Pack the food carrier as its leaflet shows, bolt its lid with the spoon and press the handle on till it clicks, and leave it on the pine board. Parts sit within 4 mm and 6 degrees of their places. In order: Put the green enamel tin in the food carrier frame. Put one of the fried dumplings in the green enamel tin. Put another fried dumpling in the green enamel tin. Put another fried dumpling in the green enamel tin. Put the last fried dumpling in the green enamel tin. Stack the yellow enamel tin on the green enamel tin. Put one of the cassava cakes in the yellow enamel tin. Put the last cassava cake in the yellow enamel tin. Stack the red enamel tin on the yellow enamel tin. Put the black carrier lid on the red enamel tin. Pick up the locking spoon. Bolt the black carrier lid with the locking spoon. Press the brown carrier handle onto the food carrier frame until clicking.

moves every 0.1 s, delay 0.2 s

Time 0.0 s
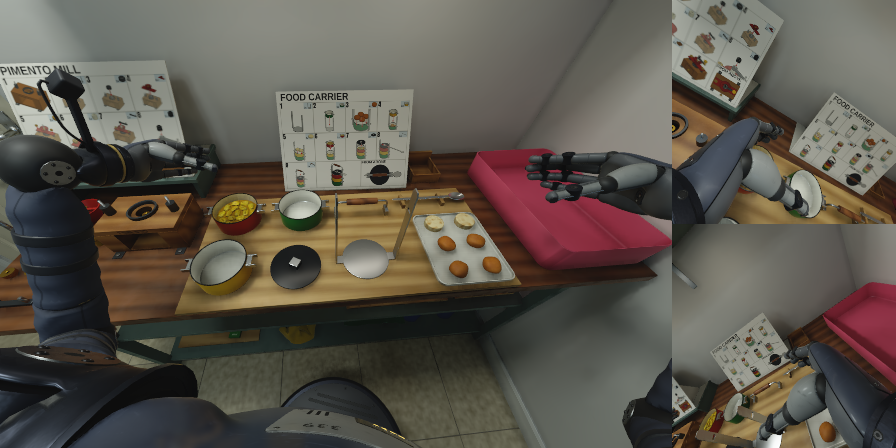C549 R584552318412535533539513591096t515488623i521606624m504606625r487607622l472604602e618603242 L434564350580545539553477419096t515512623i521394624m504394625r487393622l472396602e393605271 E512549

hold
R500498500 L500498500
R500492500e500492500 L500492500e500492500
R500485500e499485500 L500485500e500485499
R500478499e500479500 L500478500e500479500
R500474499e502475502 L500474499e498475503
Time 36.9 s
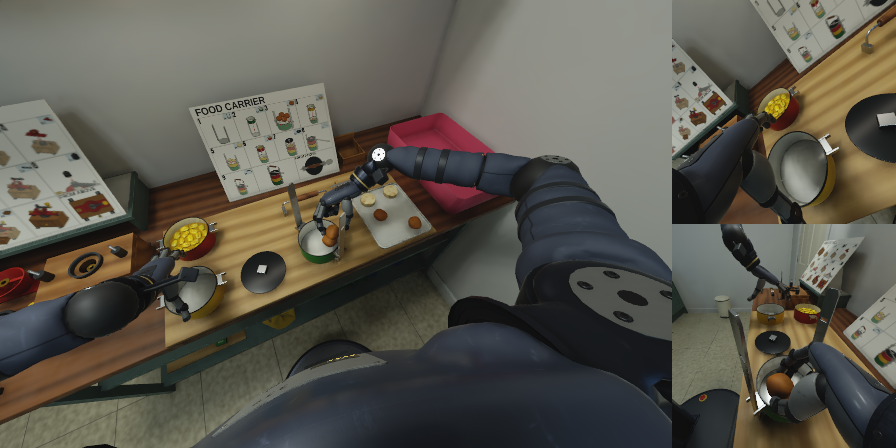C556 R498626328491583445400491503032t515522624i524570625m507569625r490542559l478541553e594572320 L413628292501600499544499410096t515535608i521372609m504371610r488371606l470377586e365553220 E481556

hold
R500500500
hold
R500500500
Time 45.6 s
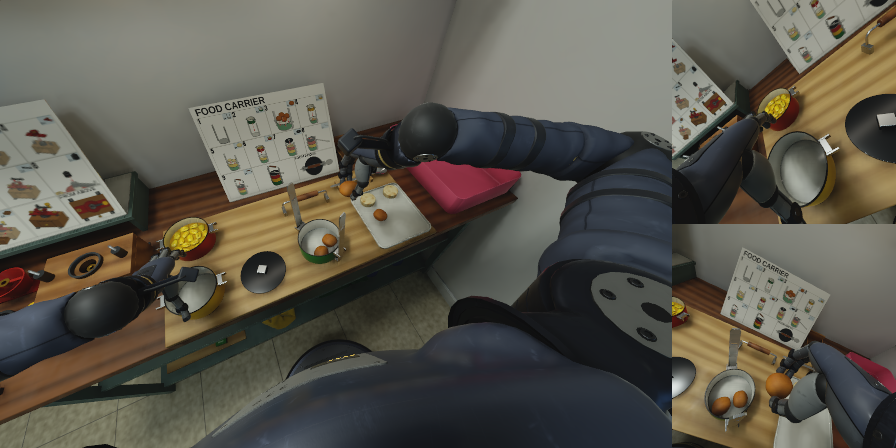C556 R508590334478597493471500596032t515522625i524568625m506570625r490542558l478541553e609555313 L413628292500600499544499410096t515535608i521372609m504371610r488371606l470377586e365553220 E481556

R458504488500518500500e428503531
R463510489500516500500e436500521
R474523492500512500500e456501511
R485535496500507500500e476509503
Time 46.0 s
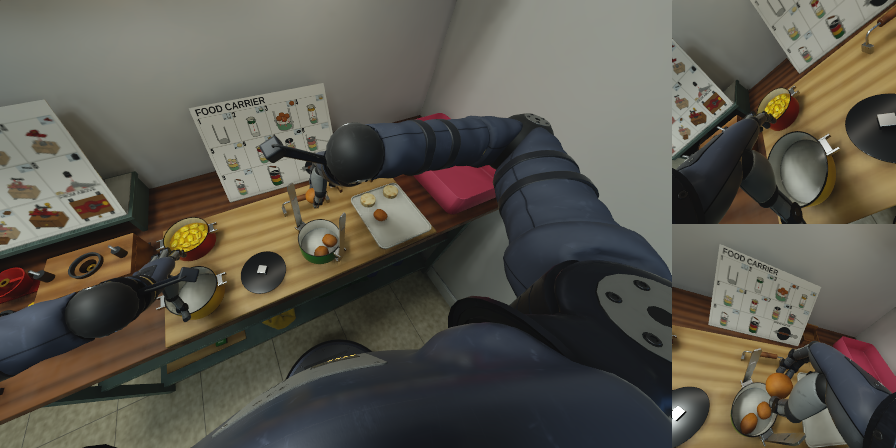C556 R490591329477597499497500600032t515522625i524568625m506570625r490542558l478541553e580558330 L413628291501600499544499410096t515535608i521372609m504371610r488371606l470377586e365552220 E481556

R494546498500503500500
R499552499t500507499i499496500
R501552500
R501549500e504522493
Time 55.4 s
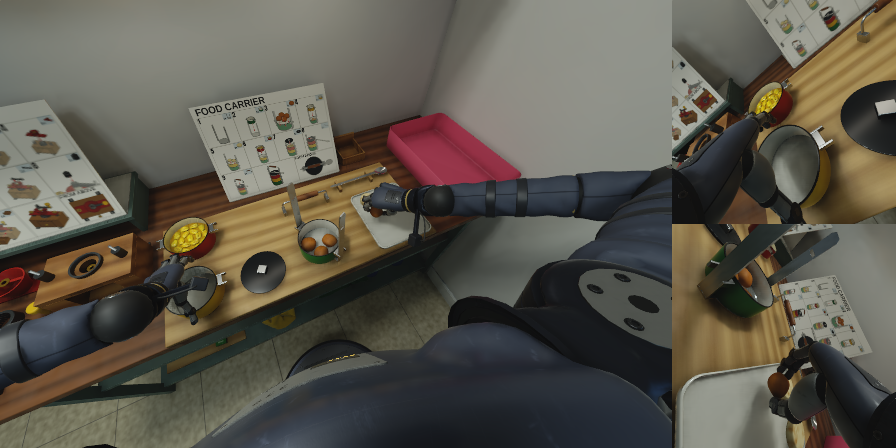C556 R532634353496591541407482531034t515521624i524571625m506569625r490542559l479541554e621557299 L413637292500600500542500409096t515534608i521373610m504372611r488372607l470378587e365557222 E481556

R457488481500486500500 Li499498498m500507504r500512507l500511507
R456493480500486500500 L501502498t501497502i499506502m500503500r500504503l500501500
R456496480500486500500 Lt500488505i499513505m500506500r500504501
R458498481500486501500 Lt501474508i500522507m500511501
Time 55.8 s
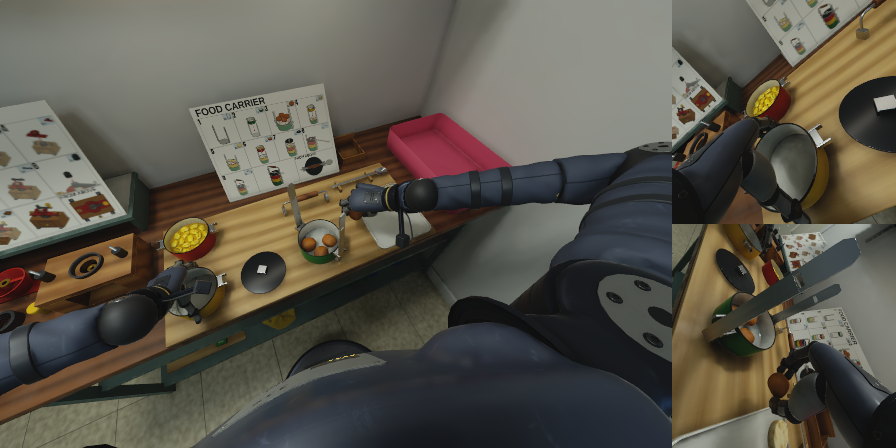C556 R515628345489591540402483513034t515521624i524571625m506569625r490542560l479541554e615555308 L413639291499600501542501409096t515525616i521382617m504384621r487387618l472394601e365558223 E481556

R461500482500487501500 Lt501470508i500522507m500512502r501505501
R470500486500490500500t499505499 Lt500470507i499526508m501517504r501505502l500502502
R480500491500494500500e481495514 Lt499467507l500504504
R491500496e490496507 Lm501516504
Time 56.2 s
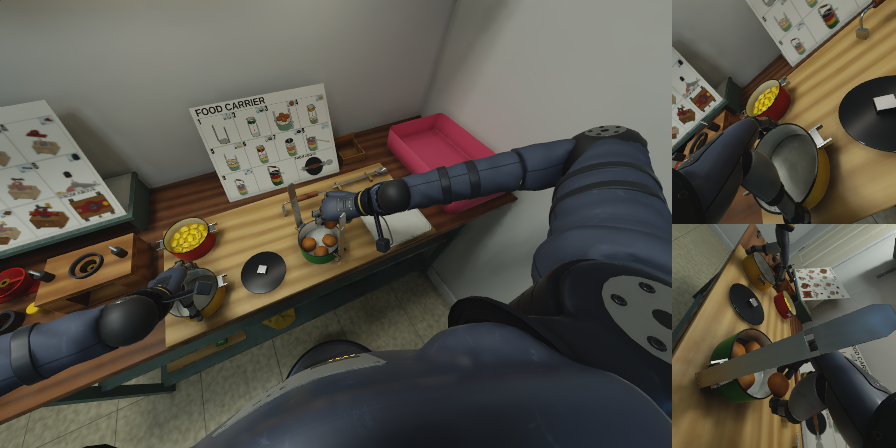C556 R496627337481591537402482493034t515521624i524571625m506569625r490542560l479541554e603556318 L414639291499600501542501409096t516520619i521386618m504386620r487389619l472391598e366558223 E481556

R497500498e498499502 Li499525507r501505502
Re500501500
R500500500500499500500
Lt498467506r501506502
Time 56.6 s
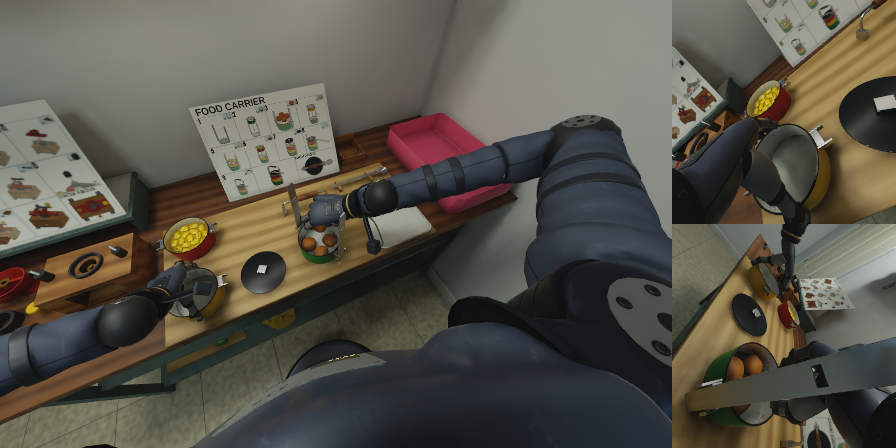C556 R491627335479591536402482487034t514521624i524571625m506570625r490542560l479541554e597555322 L414639291499600502542502409096t516520619i521386619m504387621r487390620l473396603e366558223 E481556

hold
R500500500
hold
R500501500 Lt497469506i499527507m501517503r501508502
R499506501 L500501500
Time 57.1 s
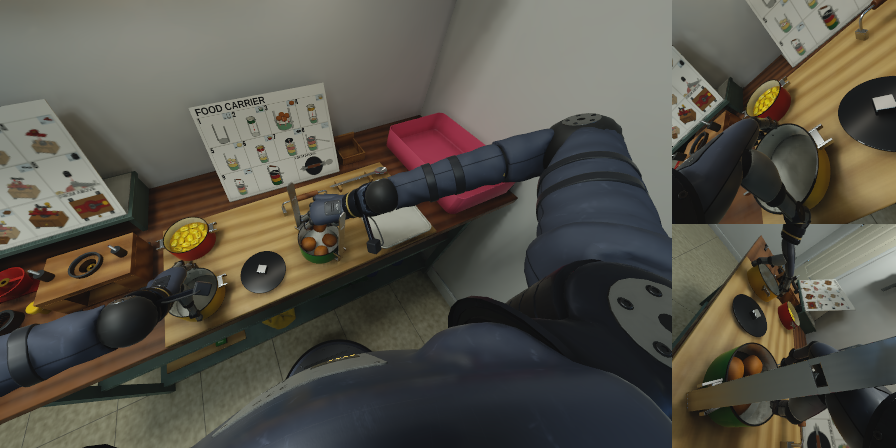C556 R491627335479591536403482486034t514521624i524571625m506570625r490542560l479541554e597554323 L414639291499600501542502409096t516519619i522385619m504386621r487389620l473397603e365558223 E481556

R499512503 L500499500
R498519504499501500500 L500493500t496468505
R498523505t502505499m500498499 L500485500e499491497
R498523504 L500477500e499488495
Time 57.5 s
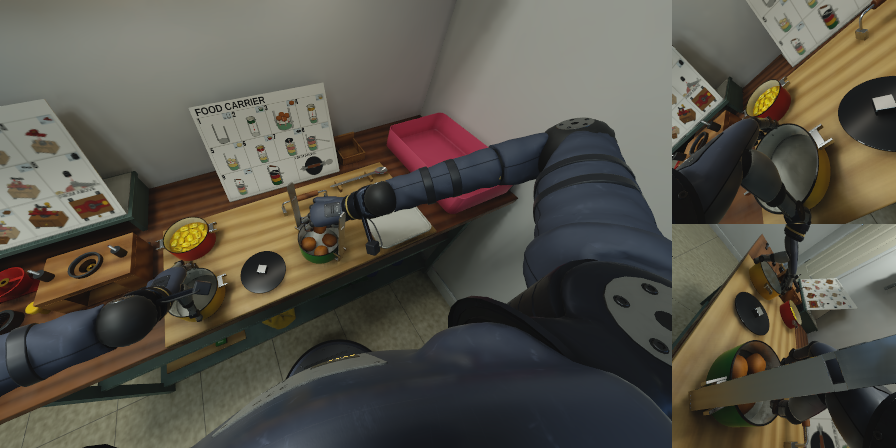C556 R491630335479591535402482487034t514521624i524571625m506570625r490542560l479541554e597556322 L414638291500600501542501409096t516520619i522386619m504386621r487389620l473397603e365557222 E481556

R498520503t501504500i500497500 L500472500t495469505
R499514502t499501500i500499500m500500501 L500471500
R500508502t499499500i500501500m500501500 L500472500
R500503501t499498500i500502500m500503500 L500479500
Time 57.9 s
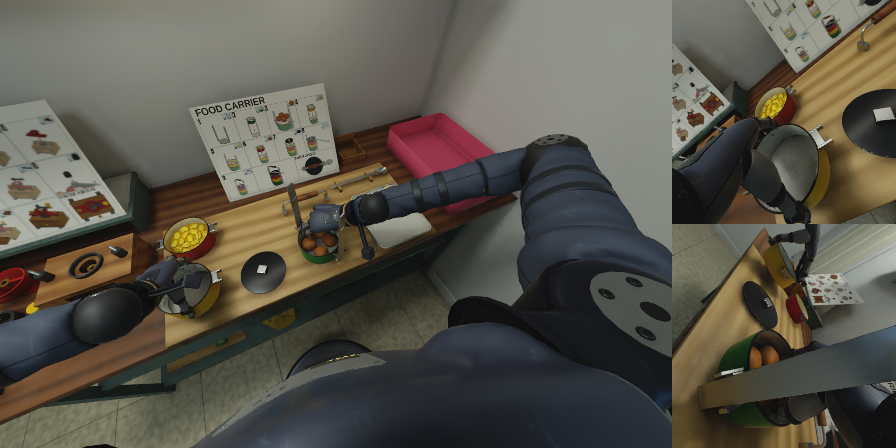C556 R489640337479591535402482488034t515521624i524571626m506569625r490542560l479541554e594563323 L414629291500600500542500409096t515519620i522385619m504386621r487389620l473397603e365554220 E481556

Rt500497500i500504500m500504500 L500486500
Rm500504500 L500493500t496470505r502508502
hold
Rm500503501
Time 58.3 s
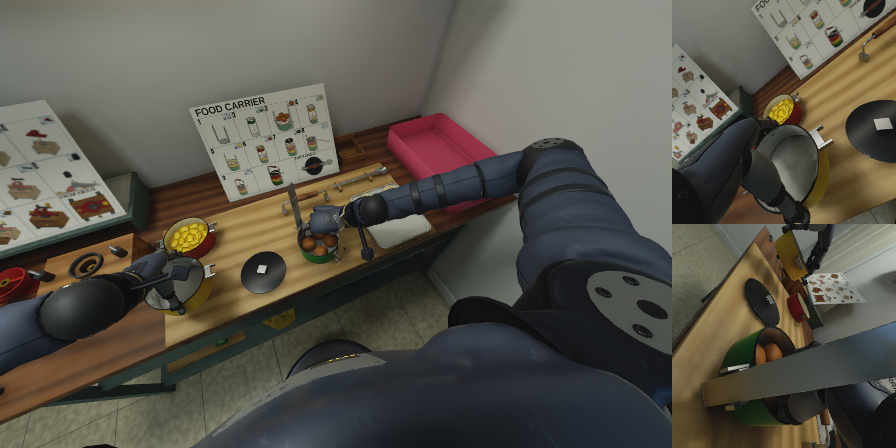C556 R490641337479591535402482488040t514518624i524574626m506571625r490542560l479541554e594565323 L414621291500600500542500409096t515519620i522385619m504386621r487389620l473397603e365551217 E481556

Rm500503501
hold
Rm500503500 Lt495471505i498528507
L500498501500501500500
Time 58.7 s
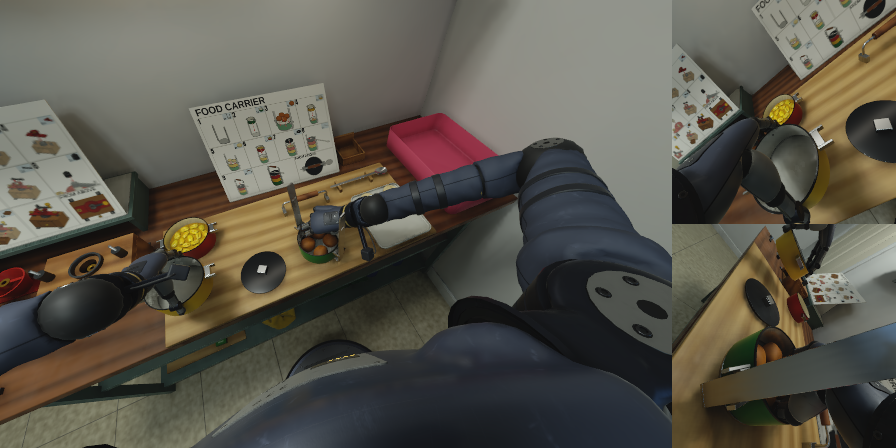C556 R490641337479591535402482488042t514517624i524576626m506573625r490542560l479541554e594565323 L414621291500600500542500409096t515519619i522385619m504386621r488389620l473397603e365551217 E481556

R500496499t500501500 L503493504500503500500
R501491498m499502500 L507486508501505501500
R503481497 L514475514501508501500
R506474498499500499500t500497500i500503500m500504500r500500501l500500501 L519466519500512501500t497472505m501518503r502509503
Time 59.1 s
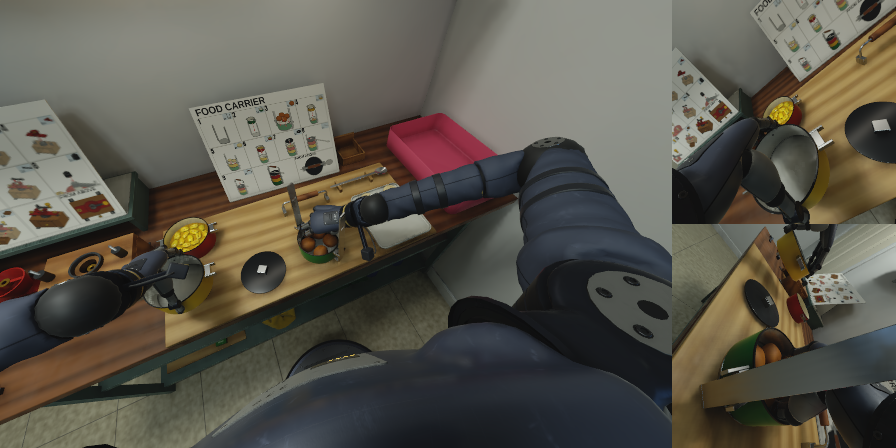C556 R490640337479591535402482487043t514518624i524576626m507575625r490542560l479541554e594564323 L415619292500600500539500408096t514519619i522386619m504386621r488389620l473397603e365551217 E481556

R512473505497501498500m500503500r500499503 L523461522500514501500
R516476511495501497500r500498503l500500503 L523463521500514501500e503478524
R512485509496501497500t501499500r500498503e503474500 L515476513500509501500
R504495504r500499503e505500497 L505491505501503500500t497473505r501511503
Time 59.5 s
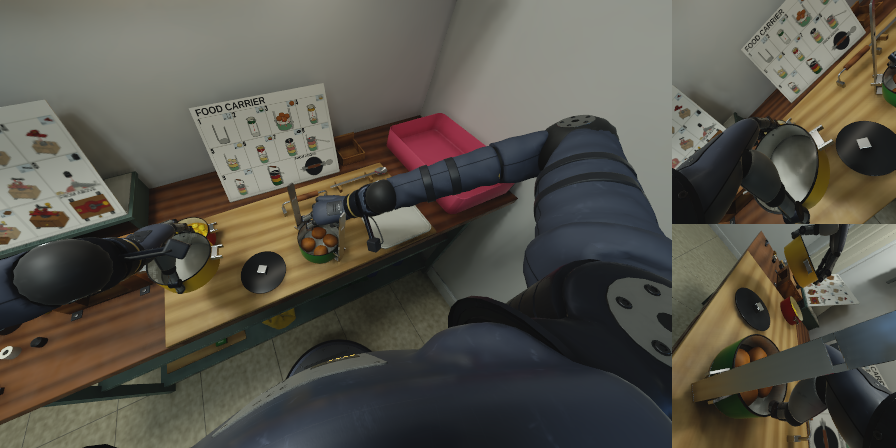C556 R493630338481593533402484489047t514516624i524578626m506578625r490541562l479541555e597555323 L423605300498600501522501402096t514519619i522386619m504386622r488389620l473397603e365546225 E481556

Rl500500502e508515495
R499499500500500500500e507519494
R500500500r500500501l500499501e508520493
Re507519493
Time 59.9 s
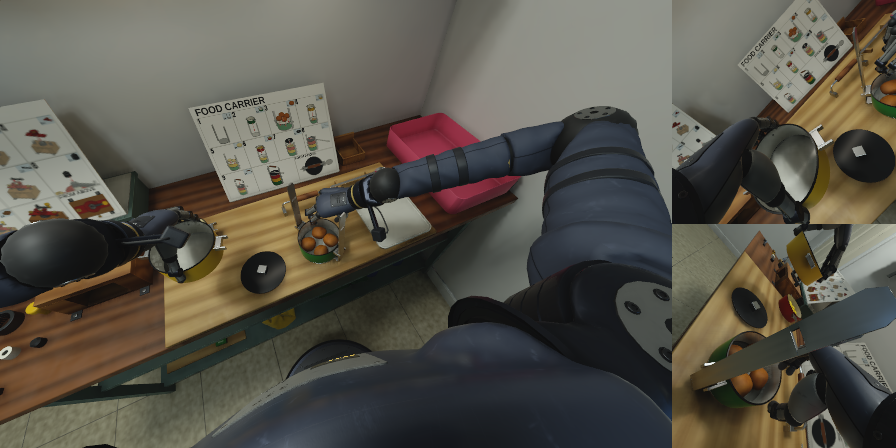C556 R495628339483594530402485490048t515515624i524579626m506579625r490540565l479540558e599551322 L425601302498600502517502401096t514519619i522386619m504386622r488389620l473397603e366542229 E481556

R501500500l500499501e507520492
Re506520492
R504499503499500499500t500497500i500502500m500503500e505515493 L504497501500501500500
R516498518494502496500e506498496 L518486508500507501500t497474505i497529507m500518503
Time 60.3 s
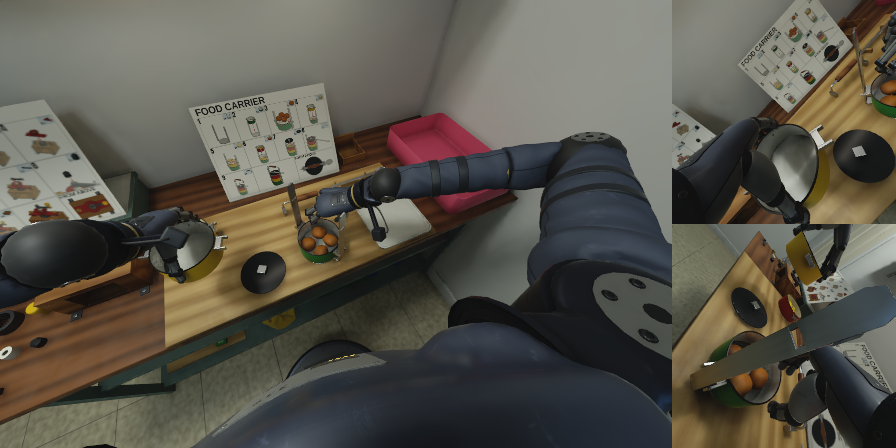C556 R495628339483594530402485490048t515515624i524579626m506579625r490540566l478539559e602559319 L425601302498600502517502401096t514519619i522386619m504386622r488389620l473397603e366542228 E481556

R530497533489504493500t500495500i500504500m500504500e506487498 L533477514500512501500
R537498541486504492500i500504500m500503500e504489499 L544476517500514501500
R537502541485504492500t500496500i500504500m500504500e498497502 L548479516500514501500
R536507539486504492500t500496500i500504500m500504500e494499505 L549480514501514501500
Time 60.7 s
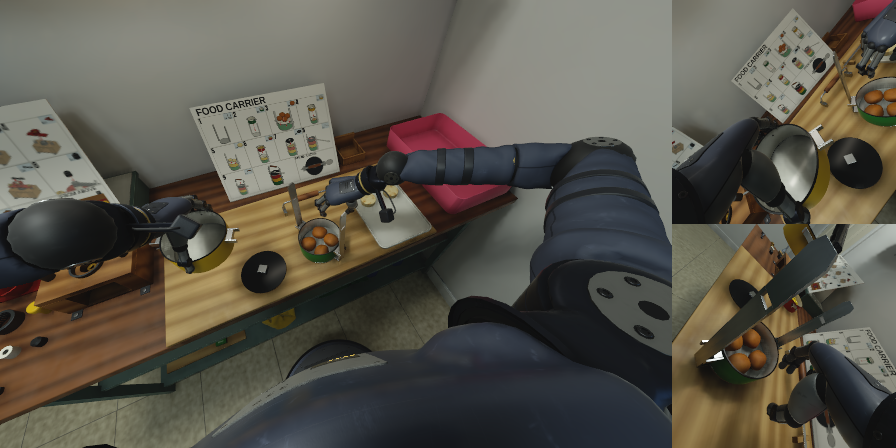C556 R505627348491597520400492495055t515512624i524582626m506582625r490540566l478539559e604560317 L435595306497600502505502400096t515519619i521386619m504386622r487390620l473397603e368539236 E481556

R534511537486503492500 L548479513501514501500
R532513536487503492500 L547479513500514501500
R530514533488503493500 L547480514500514501500e527482536
R523511525491503494500 L548481514501514500500e530483533
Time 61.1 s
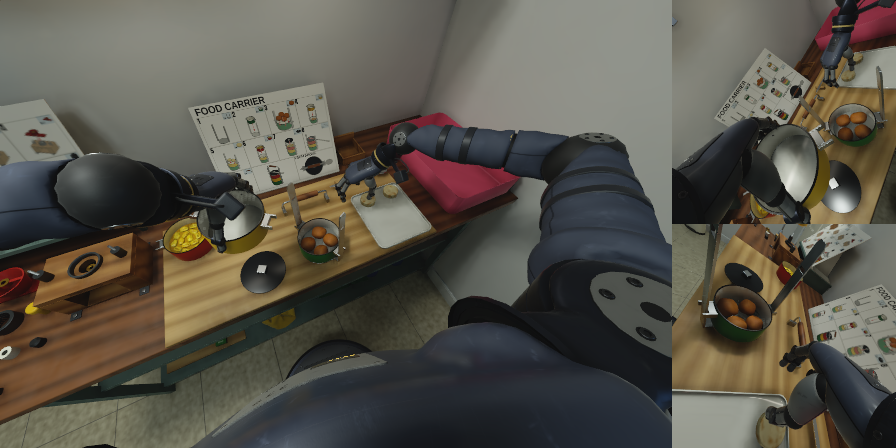C556 R520630364503600499400503500063t515508624i524586626m506586625r490540566l478539559e602560318 L455586312496600503484503401096t515520619i521386619m504386622r487390620l473397603e376531255 E481556

R515507516495502496500 L548480514501514500500
R507503507498501498500 L547480513501514501500
L544484513501514501500
R500499500 L536497515501513500500
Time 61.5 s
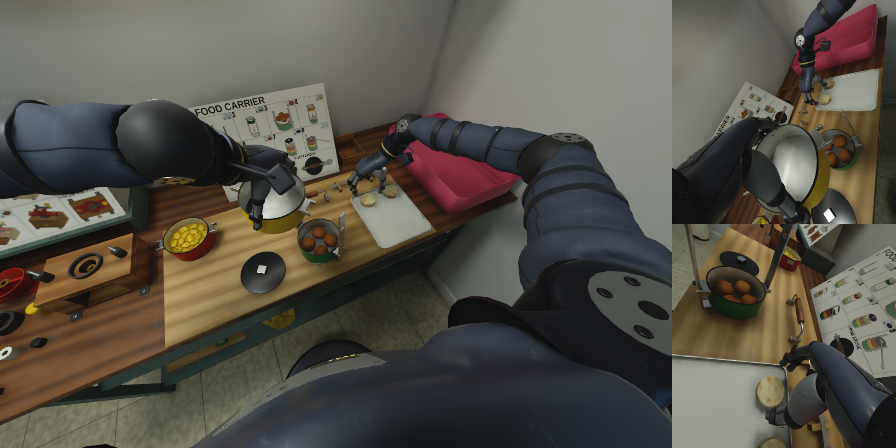C556 R529635373509599487400510503064t515507624i524586626m506586625r490540566l478539559e595562322 L476578318495600504464502407096t515520619i521386619m504386622r487390620l473397603e389524269 E481556

L527511518501512500500e519508518
L514524518501510500500e511515513
L505529515501508500500e504520509
L500525508500505500500e500516505
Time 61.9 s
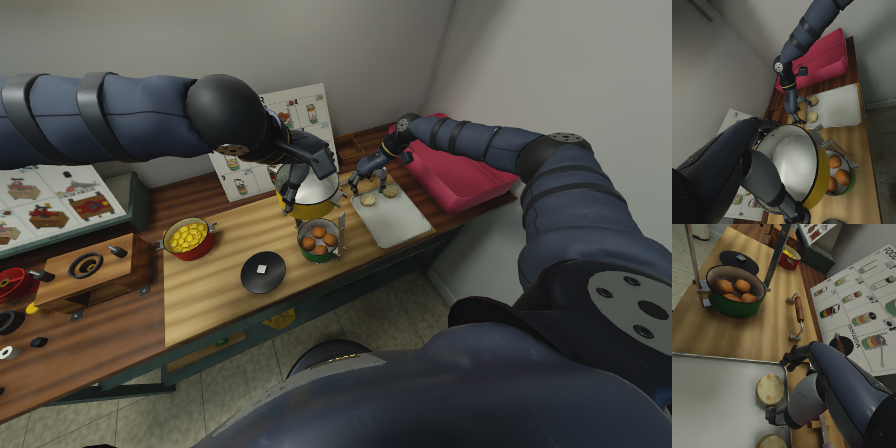C556 R529635373509599487401510503064t515507624i524586626m506586625r490540566l478539559e594562323 L490579326495600506447503415096t515520619i521386619m504386622r487390620l473397603e400524280 E481556

L500515503t496474505i499530507m501518503r503511503
L500506501
hold
hold
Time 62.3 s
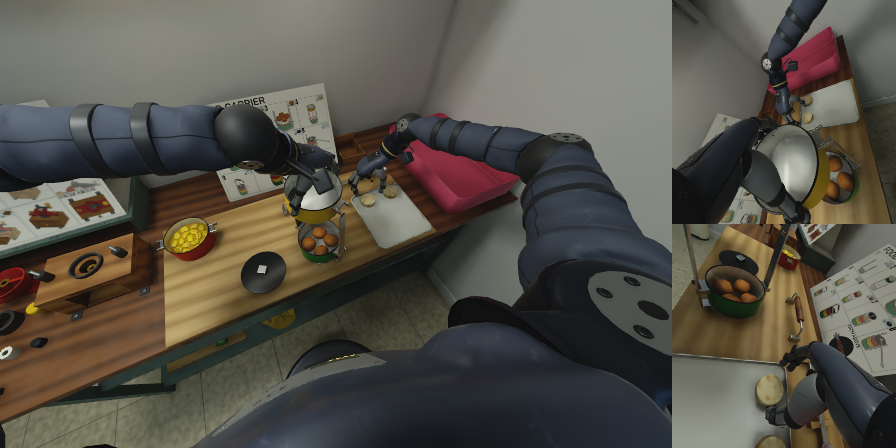C556 R529635373509599487401510503064t515507624i524586626m506586625r490540566l478539559e595562322 L491588329495600506442502419096t515520619i522386619m504387622r488390620l473397603e402530283 E481556

hold
R500505499 L499502499502500501500
R501511499500500499500 L499504499504501503500
R502517499 L500508499
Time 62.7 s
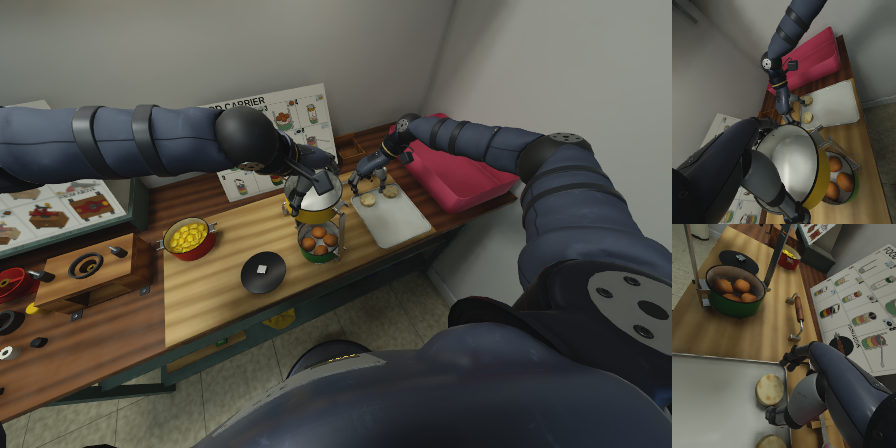C556 R529635373509599487401510503064t515507624i524586626m506586625r490540566l478539559e595562322 L491588329495600507442503419096t515520619i522386619m504387622r488390620l473397603e402531283 E481556

R502519499t500505500i500497500m500496500 L500509500501500502500
R501516499t500513500i500489500m500488500 L501509499501500501500
R500510499t500513500 L502506498
Rt500511500i500489500m500488500 L502506498
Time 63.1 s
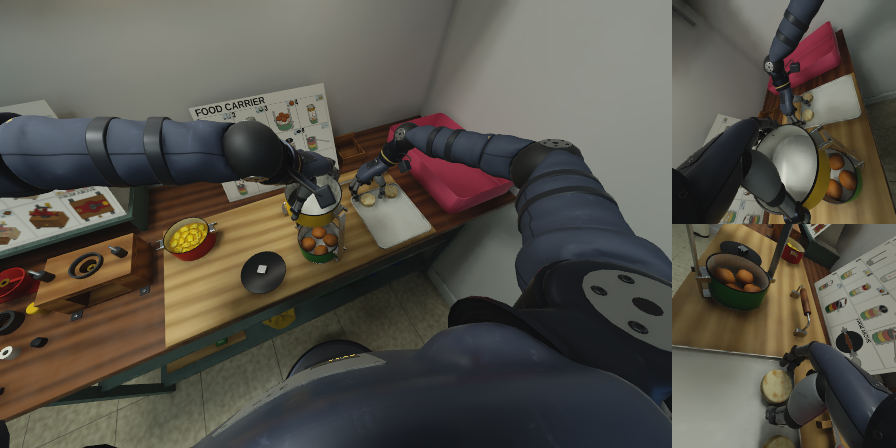C556 R530642373510599487401511503060t515510624i524585626m506584625r490540566l478539559e593565322 L491592329492599510441503419096t515520619i522386619m504387622r488390620l473397603e402532284 E481556

Rt500499500i500500499m501500500 L501507498
Rt501505499i499499499m500499499r500501498l501500498 L501509499
Rm500500499r500500497 L501511500499500499500
Rt501508499i499497500m500498500l501500497 L500514500497500496500
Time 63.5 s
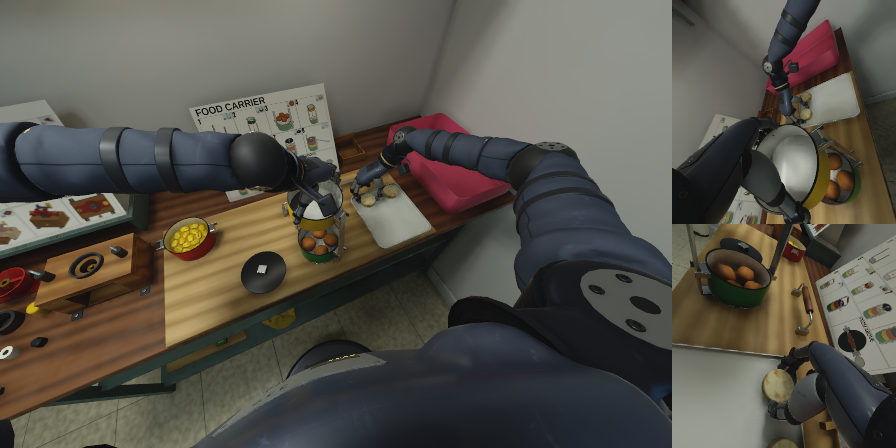C556 R530644373510599487401511503046t515515625i524577625m506576625r490540566l478539559e593567323 L491595329492599511441504419096t515520619i522386619m504387622r488390620l473397603e403534285 E481556

Rt500506499i500496500m500497500r500500497 L498517500496500494500
Rr500500497l500500498 L498519501496500493500
Rr500500497l500500498 L498522502496500494500e493516497
Rr500501498l500500498 L498528501497500496500
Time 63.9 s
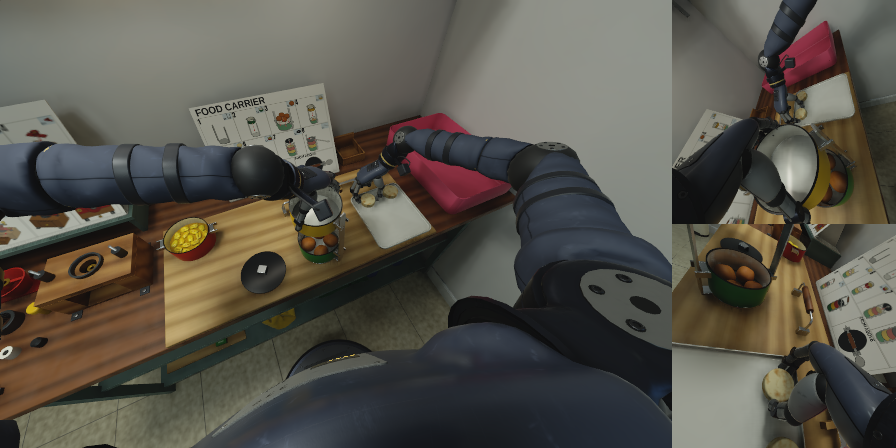C556 R530644373510599487401511503044t515518624i524577625m506576625r490540562l479539556e593567323 L491602329498600506441504419096t515520619i522386619m504387622r488390620l473397603e401539284 E481556

L499533500498500498500i497530507m501518503
Rt500506500i500496500m500496500r499501499l500501499 L500535500
L500533500
Rr499501499l500501499 L501526500
